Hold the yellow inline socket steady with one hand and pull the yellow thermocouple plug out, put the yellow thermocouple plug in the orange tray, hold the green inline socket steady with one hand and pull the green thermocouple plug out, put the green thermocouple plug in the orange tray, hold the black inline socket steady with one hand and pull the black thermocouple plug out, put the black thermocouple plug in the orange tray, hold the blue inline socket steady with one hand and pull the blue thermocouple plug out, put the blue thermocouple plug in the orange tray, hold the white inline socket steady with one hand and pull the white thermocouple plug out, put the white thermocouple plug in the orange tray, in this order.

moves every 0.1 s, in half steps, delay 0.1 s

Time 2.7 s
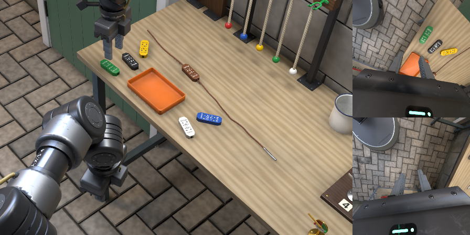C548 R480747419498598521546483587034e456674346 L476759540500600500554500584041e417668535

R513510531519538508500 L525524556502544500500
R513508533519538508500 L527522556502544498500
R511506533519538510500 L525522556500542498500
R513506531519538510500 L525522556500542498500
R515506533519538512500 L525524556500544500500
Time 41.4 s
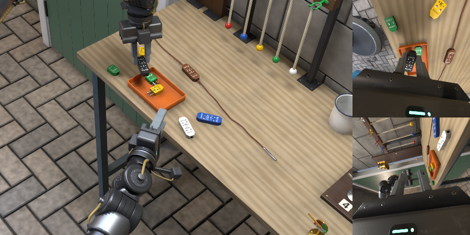C548 R509759483530500595500600500034e461760360 L496770539503599487597500524024e432682535

L550472406498540500500
L550474406500540500500
L550474406500540500500
L550472406500540500500
L547474412500538500500
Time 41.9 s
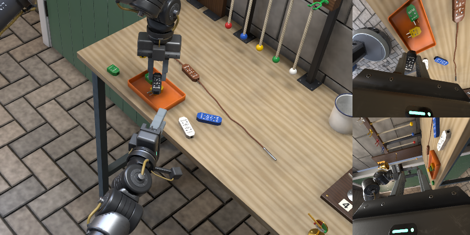C548 R509759483530500595500600500034e461760360 L508764517498599486600500491024e445676519

L545476417500536498500e549506446
L536482435498528498500e543528469
L524486454498520500500e537538485
L512494477e525528490
L505498490500504500500e512514495
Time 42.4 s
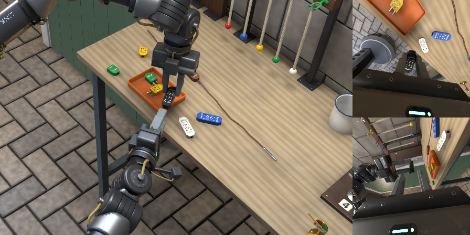C548 R509759483530500595500600500034e461760360 L515760503496599486596500470024e453679512

L500498496500502500500e504506498
L498498498
hold
hold
hold
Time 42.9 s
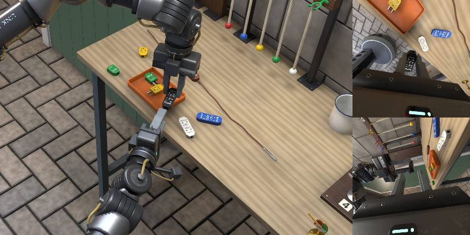C548 R509759483530500595500600500034e461760360 L515760503496599486595500469024e454681511

hold
R505500514
R509500531
R510500543
R512502543
R511500537
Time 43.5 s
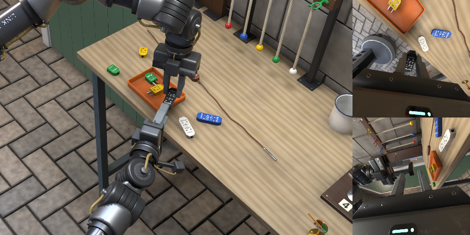C548 R511759490530500595500600500034e459758368 L515760503496599486595500469024e454681511

R510500529
R505500516
hold
hold
R500500498500500500466
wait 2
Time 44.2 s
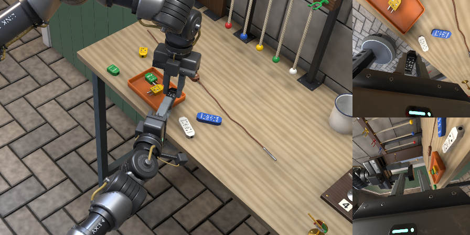C548 R512759494530500595500600500034e458756374 L515760503496599486595500469024e454681511

hold
hold
hold
hold
hold
hold
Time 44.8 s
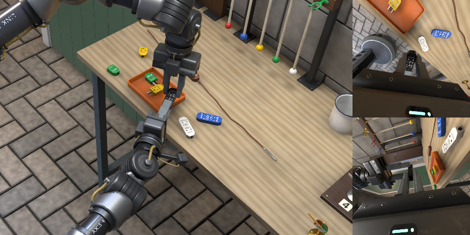C548 R513759494530500595500600500012e458756374 L515760503496599487595500469024e454681511

R497498490
R494498481
R490500471500500500500
R489500465
R487500463
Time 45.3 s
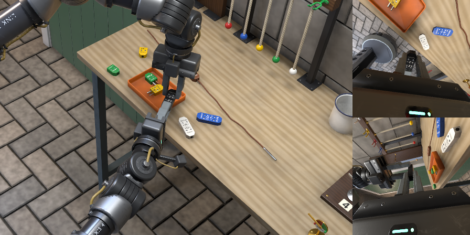C548 R511759490531500595500600500012e459757369 L515760502495599485595500469024e454682511

R489500467 L501500512502496498500
R494498481 L488506525500488500500
L472512550500478500500e468498546
L458520577500468500500
L450524590500462500500
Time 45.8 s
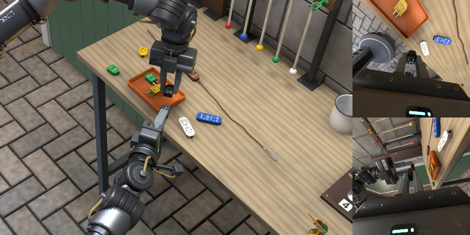C548 R510759486530500595500600500012e460759363 L512761509497599486598500478024e452682515

L448526594500460500500
L448526594500460500500
L450526594500460500500e443512559
L448526594502460500500e445514554
L448524594502458500500
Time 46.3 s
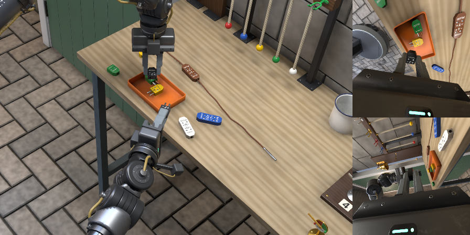C548 R510759486530500595500600500012e460759363 L500767531502599486599500511024e438685533

L448524594500458500500
L450526596500458500500
L450528596500460502500
L450530592502460502500
L453534584502464500500e461524529
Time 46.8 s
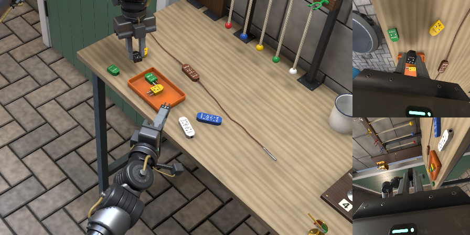C548 R510759486530500595500600500012e460759363 L488774554506599487590500544024e426691544

L465544563502472500500
L479554540500482500500
L491554517
L498546506500498500515
L498526500500500498505
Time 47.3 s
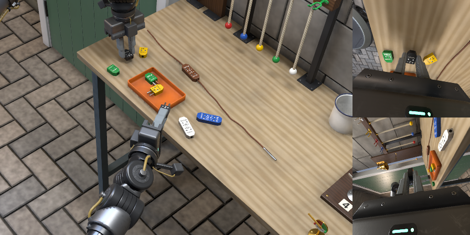C548 R510759486530500595500600500012e460759363 L482785565508599488581501559024e421698549

hold
L500500498
L500494500
L500474500
L502448496
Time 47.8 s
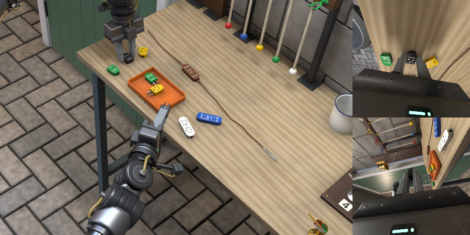C548 R510759486530500595500600500012e460759363 L482786566508599488581500559029e420699550

L510428481502508500500
L517426461502516502500
L532440434500526502500
L543460413500534500513
L548474400500540500500
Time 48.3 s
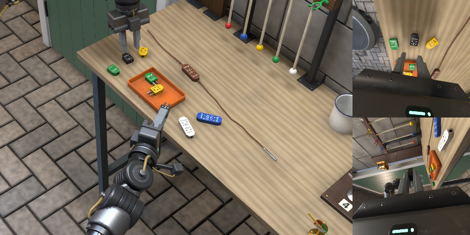C548 R510759486530500595500600500012e460759363 L486772557507599488587500549029e422691546

L551476398500544500500
L551476398500542500500
L551476396498542500500
L551476398498542500500
L551476398500542500500
